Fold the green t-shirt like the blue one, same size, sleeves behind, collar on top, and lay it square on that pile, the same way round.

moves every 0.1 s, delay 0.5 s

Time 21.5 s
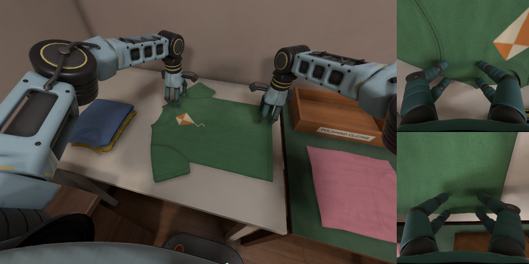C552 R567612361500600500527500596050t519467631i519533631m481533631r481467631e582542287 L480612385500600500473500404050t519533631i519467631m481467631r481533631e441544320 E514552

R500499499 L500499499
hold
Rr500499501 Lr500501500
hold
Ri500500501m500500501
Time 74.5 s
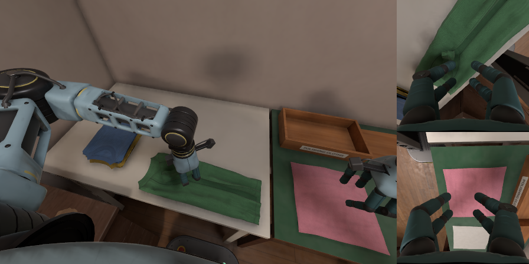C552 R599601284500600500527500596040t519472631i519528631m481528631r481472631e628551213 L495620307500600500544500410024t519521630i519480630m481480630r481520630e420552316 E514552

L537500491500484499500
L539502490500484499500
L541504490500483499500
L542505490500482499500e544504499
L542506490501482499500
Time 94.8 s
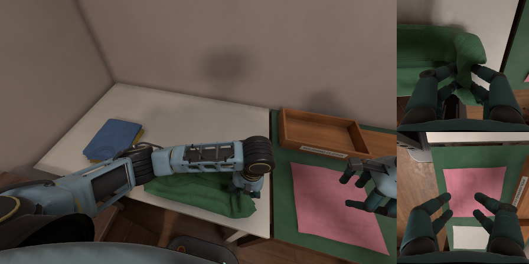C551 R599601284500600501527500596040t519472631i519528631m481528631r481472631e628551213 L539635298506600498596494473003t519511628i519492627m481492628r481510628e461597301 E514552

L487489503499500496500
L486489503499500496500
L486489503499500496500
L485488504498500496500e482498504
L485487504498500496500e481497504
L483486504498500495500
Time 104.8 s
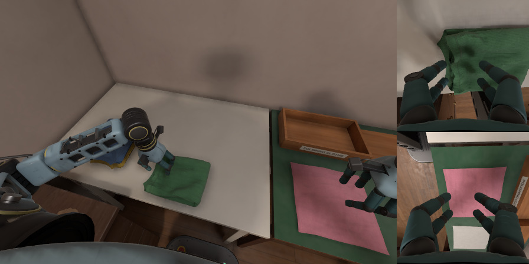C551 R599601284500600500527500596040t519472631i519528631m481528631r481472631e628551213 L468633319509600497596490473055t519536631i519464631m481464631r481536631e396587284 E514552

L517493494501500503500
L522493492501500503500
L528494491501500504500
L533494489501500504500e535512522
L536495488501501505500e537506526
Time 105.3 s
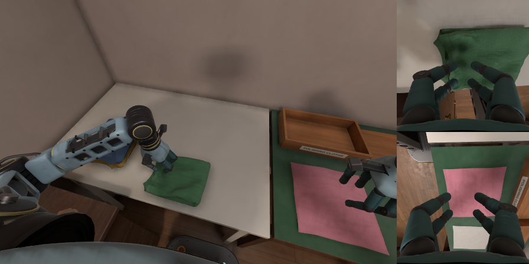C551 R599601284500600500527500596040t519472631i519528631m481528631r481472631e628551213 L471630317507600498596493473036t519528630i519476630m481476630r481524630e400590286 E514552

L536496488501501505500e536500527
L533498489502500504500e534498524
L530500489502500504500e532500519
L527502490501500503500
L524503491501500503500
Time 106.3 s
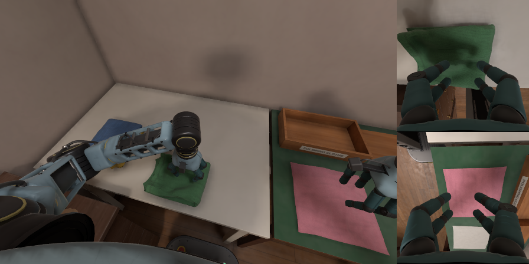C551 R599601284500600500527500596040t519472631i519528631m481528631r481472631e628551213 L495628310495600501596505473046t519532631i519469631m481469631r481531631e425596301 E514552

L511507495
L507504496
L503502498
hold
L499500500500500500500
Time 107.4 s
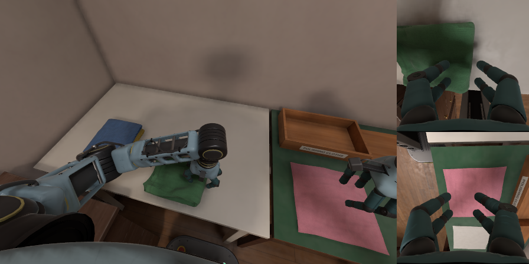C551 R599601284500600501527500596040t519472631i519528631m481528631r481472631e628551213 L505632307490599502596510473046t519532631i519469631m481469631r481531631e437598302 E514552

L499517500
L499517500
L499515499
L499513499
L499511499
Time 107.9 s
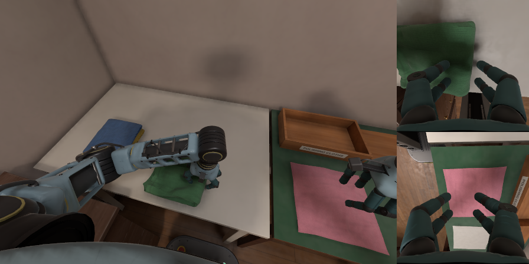C551 R599601284500600501527500596040t519472631i519528631m481528631r481472631e628551213 L504636307490599503596511473046t519532631i519469631m481469631r481531631e436599301 E514552

L499509499
L499507500
L499505500
hold
hold
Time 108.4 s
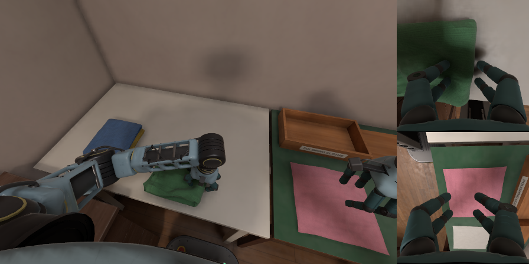C551 R599601284500600501527500596040t519472631i519528631m481528631r481472631e628551213 L505642307490599503596511473047t519532631i519469631m481469631r481531631e435600300 E514552

hold
Li500499500
L498501499m500499500
L498502499499500499500
hold
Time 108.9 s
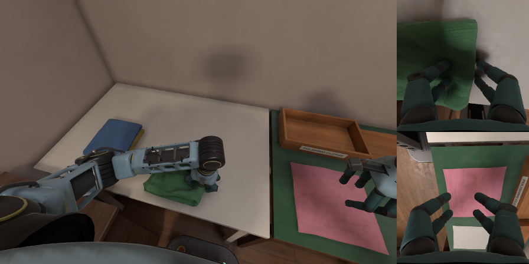C551 R599601284500600501527500596040t519472631i519528631m481528631r481472631e628551213 L505644307489599503596511473047t519532631i519469631m481469631r481531631e435601299 E514552

Li500499500
hold
L498502499
Lt500499500i500502500m500502500r500498500
L497502500t500494499i500510498m500510498r500490498
L496502500t500498500i500501500m500501500r500499500
Lt500490499i500515498m500515497r500485497
L497501500t500482495i500527492m500527491r500474491
L497502500t500474490i500538483m500537482r500463482
L496502500t500479492i500531485m500530485r500471485
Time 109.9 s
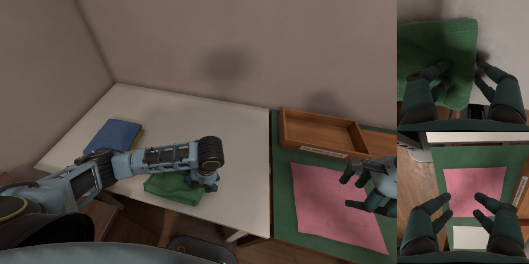C551 R599601284500600501527500596040t519472631i519528631m481528631r481472631e628551213 L504644307490599503596511473045t519531631i519470630m481470631r481530631e434601299 E514552

L496501500t500492498i500512496m500517493r500485494
L496501500t500495500i500508498m500514496r500488497
L496502500t500499502i500502501m500507499r500495500
L495502500t500504503i500493504m500498502r500503503
L495502500t500507503i500488504m500492503r500508503
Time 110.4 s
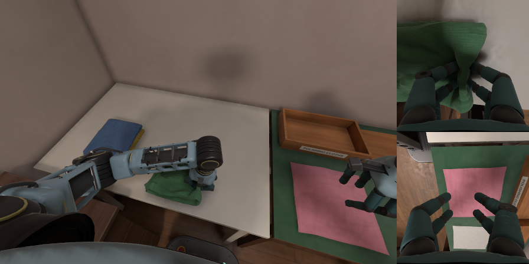C551 R599601284500600501527500596040t519472631i519528631m481528631r481472631e628551213 L503644308490599503596510473002t519512626i519493625m481488626r481510626e433601299 E514552

L495502500t500507502i500487504m500491503r500509503
Li500488504m500491503r500507502
L497502500i500489503m500492502r500504501
Lt499500500m500493502r500501500
Lt500499500i500492502m500494502r500499500
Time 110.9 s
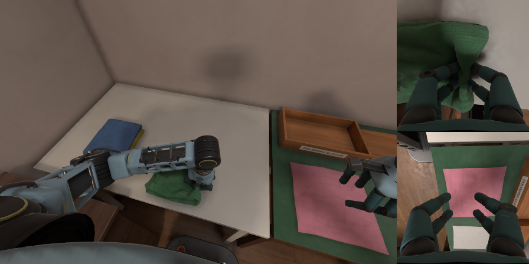C551 R599601284500600501527500596040t519472631i519528631m481528631r481472631e628551213 L502644308490599503596510473008t519515630i519490628m481488629r481513629e432601299 E514552

Li500493502
hold
hold
hold
hold
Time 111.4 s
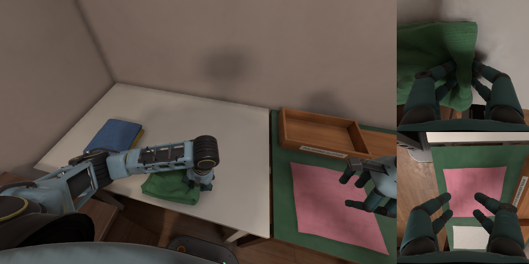C551 R599601284500600501527500596040t519472631i519528631m481528631r481472631e628551214 L501644308490599503596510473023t518520631i519480631m481480631r481521631e431601299 E514552

L498502500499500497500i500496501m500497501
L498502500499500494500
L497502500498500492500
L497502500498500491500i500497501m500498501
L497502500497500490500
L497503500497500490500
L498503500497500492500i500498501
L498503500498500494500t500498500i500501500m500502500r500498499
L498504500t500494498i500509497m500510497r500489496
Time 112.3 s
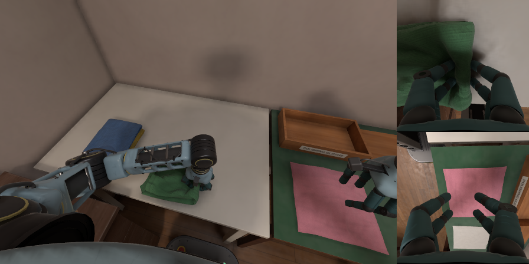C551 R599601284500600501527500596040t519472631i519528631m481528631r481472631e628551214 L501644308495600502596505473024t519519631i519479631m481479631r481520631e428600298 E514552

L497504500t500487495i500521492m500521492r500478491
L497503500t500480490i500531484m500532483r500468483
L497502500t500479489i500531481m500533480r500468480
L497502500m500532480r500470480
L496503500501500501500i500527483
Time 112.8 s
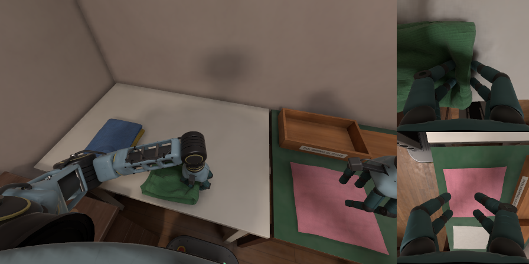C551 R599601284500600501527499596040t519472631i519528631m481528631r481472631e628551214 L501644308505600499596495473022t519518631i519480631m481480631r481519631e424600296 E514552

L496503500501500502500r500470480
L496503500501500503500t500482491
hold
L497503500i500527482
hold
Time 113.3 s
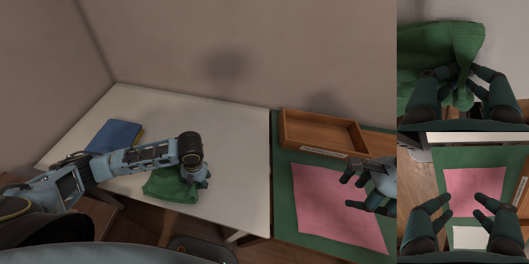C551 R599601284500600501527500596040t519472631i519528631m481528631r481472631e628551213 L500644308506600498596493473001t519510627i519492627m481489628r481509628e422600295 E514552

Lt499481490r500469480
hold
hold
hold
hold
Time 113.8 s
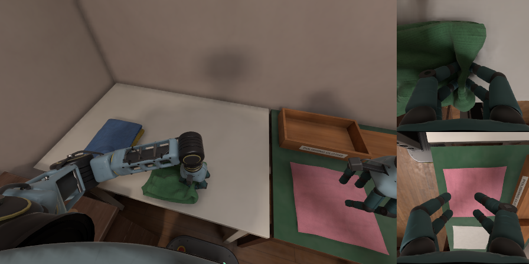C551 R599601284500600501527500596040t519472631i519528631m481528631r481472631e628551214 L499644309504600499596496473001t519510628i519492627m481489628r481509628e423600296 E514552

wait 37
L497502500
L497500500
L496498500500499501500
L495496501
L495493501t500481490m500532479
L494491501i500528482
L493489501
L492488501501501501500r500469479
L491487502i500528481
L490485502
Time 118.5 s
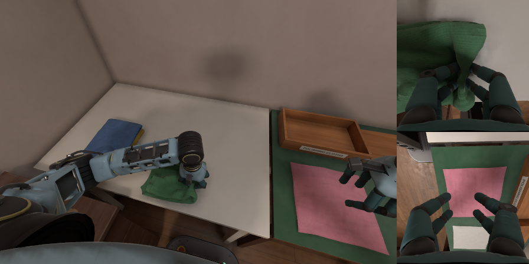C551 R599601284500600500527500596040t519472631i519528631m481528631r481472631e628551213 L498644309503600499596497473001t519509628i519492627m481489629r481509628e422599296 E514552

L489483502
L487482503
L484480504500500501500
L481477505
L478475505
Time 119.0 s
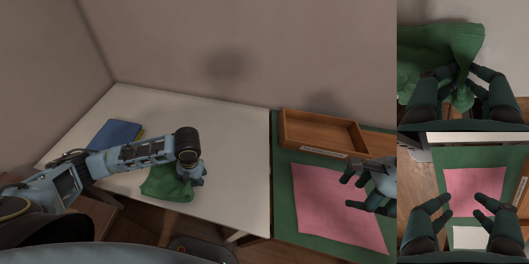C551 R599601284500600501527500596040t519472631i519528631m481528631r481472631e628551213 L496639309502600500596498473001t519510628i519492627m481489629r481508628e420598297 E514552

L477473505500500501500
L475472506e482481504
L475471506e479472507
L474471506500500501500e475464508
L474470506e475464505
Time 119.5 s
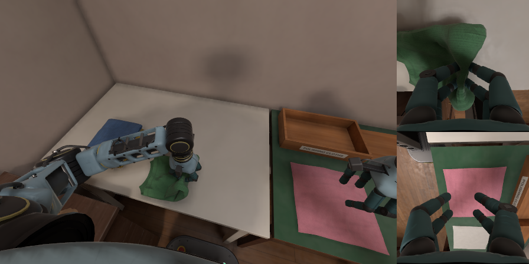C551 R599601284500600500527500596040t519472631i519528631m481528631r481472631e628551213 L490631311501600500596499473001t519510628i519492627m481489629r481508628e416594297 E514552

L474470506e476466501
L473470506e477466498
L474470506e478469496
L475471506
L477472505
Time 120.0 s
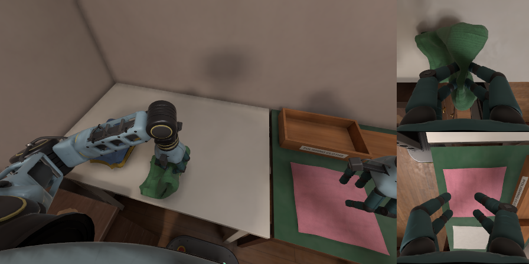C551 R599601284500600500527500596040t519472631i519528631m481528631r481472631e628551213 L480619314500600500596500473001t519510628i519492627m481489629r481508628e407583299 E514552

L478474505
L481476504
L482478504500501500500m500533478e490484493
L484480503500502500500e490482493
L485481502500503500500e492482494
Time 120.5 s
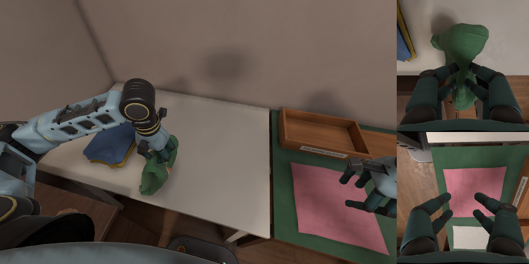C551 R599601284500600500527500596040t519472631i519528631m481528631r481472631e628551213 L470607316500600500596500473001t519510628i519492627m481489629r481508628e398571297 E514552

L487482502500504500500e492485494
L488483501500505500500
L489485502500505500500
L491486501500504501500
L492488501500504501500
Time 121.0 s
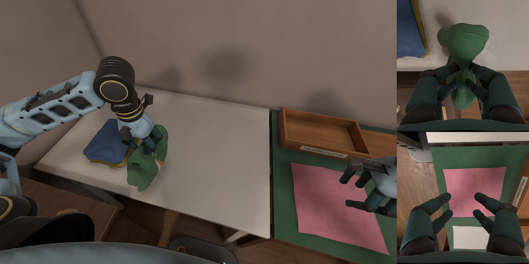C551 R599601284500600500527500596040t519472631i519528631m481528631r481472631e628551213 L463598318500600500596500472001t519510628i519492627m481489629r481508628e393564294 E514552

L493489501500503500500
L495493500
hold
L499499499500501500500
hold
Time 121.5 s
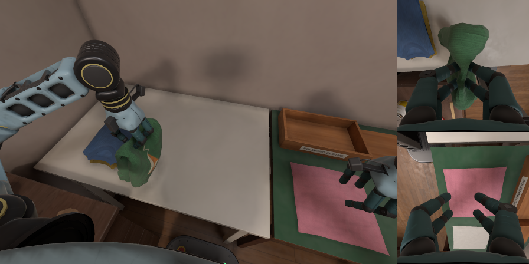C551 R599601284500600500527500596040t519472631i519528631m481528631r481472631e629551213 L458592319500600500594500466001t519509628i519492627m481489629r481508628e391561292 E514552

hold
hold
hold
hold
hold
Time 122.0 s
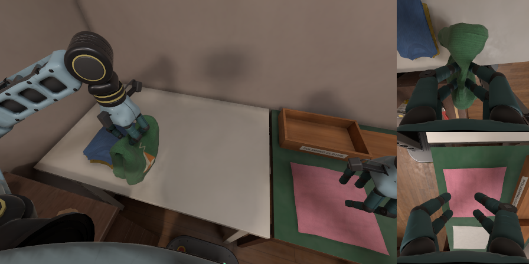C551 R599601284500600500527500596040t519472631i519528631m481528631r481472631e629551213 L457590320500600500593500463001t519509628i519492627m481489629r481508628e390560291 E514552

hold
hold
hold
hold
L498498499500501500500
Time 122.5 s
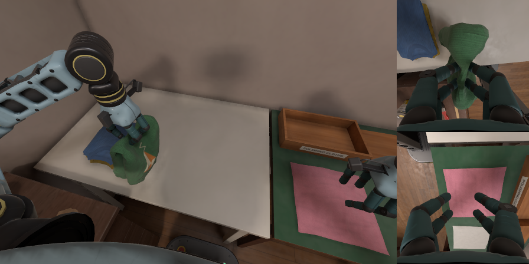C551 R599601284500600500527500596040t519472631i519528631m481528631r481472631e629551213 L457590320500600500593500463001t519509628i519492627m481489629r481508628e390560291 E514552

L497497499500503500500
L496496499500504500500
L495496499500505500500
L494495499500505500500
L493495499500506500500
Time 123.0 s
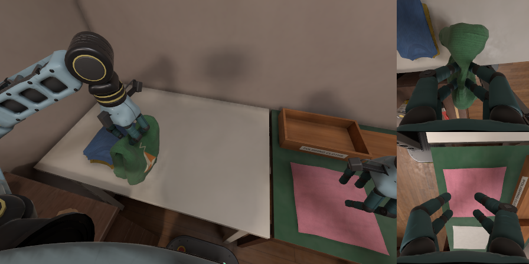C551 R599601284500600500527500596040t519472631i519528631m481528631r481472631e629551213 L457590320500600500593500463001t519509628i519492627m481489629r481508628e390560291 E514552

L491494499500508500500
L490494500500509500500
L489494500500510501500
L488494500500510501500
L487493500500511500500
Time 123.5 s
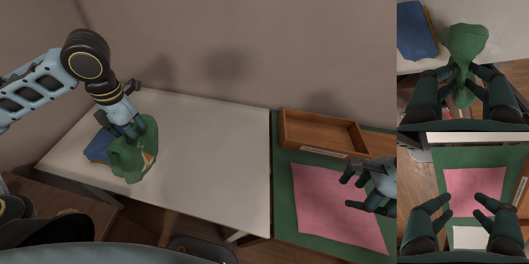C551 R599601284500600500527500596040t519472631i519528631m481528631r481472631e629551213 L455589320500600500591500458001t519509628i519492627m481489629r481508628e389559290 E514552

L485493500500512500500
L484494500500514500500
L483494501500515500500
L482495501500516500500
L480496501500517500500
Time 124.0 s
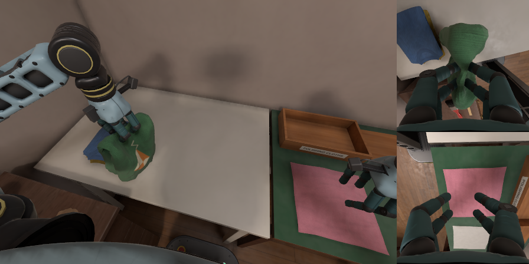C551 R599601284500600500527500596040t519472631i519528631m481528631r481472631e629551213 L451586320499600500585501447001t519509628i519492627m481488629r481508628e387557287 E514552

L478496501500518500500
L476496501500519500500
L474496501500521500500
L472497502500522500500
L471498502500523500500
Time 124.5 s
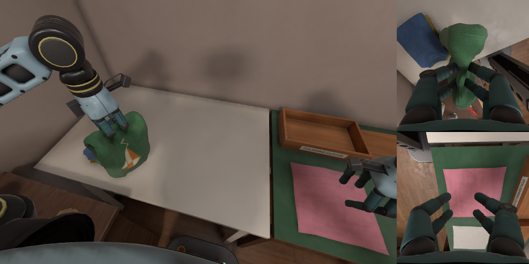C551 R599601284500600500527500596040t519472631i519528631m481528631r481472631e629551213 L445584321500600500572500431001t519509628i519492627m481489629r481508628e383552280 E514552

L470498502500523500500
L471498502500522500500
L471498502501521501500
L474498502501520501500
L475499502500518501500
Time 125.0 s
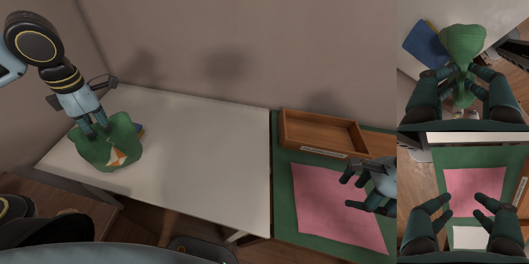C551 R599601284500600500527500596040t519472631i519528631m481528631r481472631e629551213 L434583322500600500550500414001t519509628i519492627m481489629r481508628e380546270 E514552

L477499502500517500500e499497488
L479500501500516500500
L480500501500515500500
L482500501500514500500
L482500501500513500500
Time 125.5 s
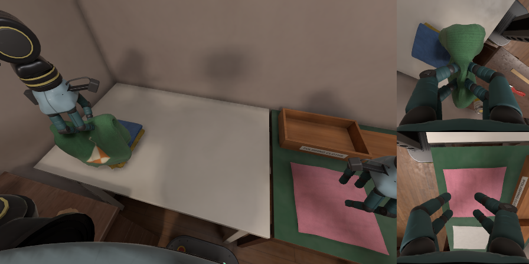C551 R599601284500600500527500596040t519472631i519528631m481528631r481472631e629551213 L423582323500600500522500403001t519509628i519492627m481489629r481508628e379541261 E514552

L484501501500512500500
L485501501500511500500
L486501501500510501500
L488501500500509501500
L489501500501508501500
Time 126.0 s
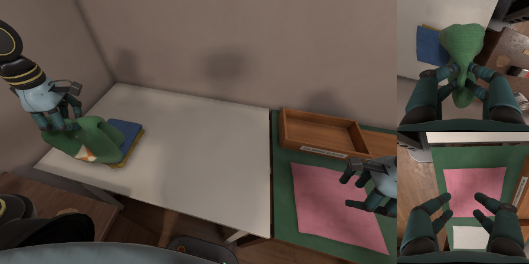C551 R599601284500600500527500596040t519472631i519528631m481528631r481472631e629551213 L415582324500600500501500400001t519509628i519492627m481489629r481508628e379539257 E514552

L491501500501507500500
L492501500500506500500
L493500500500505500500
L494500500500504500500
L496500499500503500500
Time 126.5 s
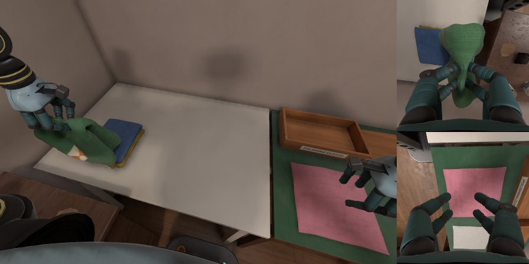C551 R599601284500600500527500596040t519472631i519528631m481528631r481472631e629551213 L409583325500600500486500401001t519509628i519492627m481489629r481508628e379538255 E514552

hold
hold
hold
hold
hold
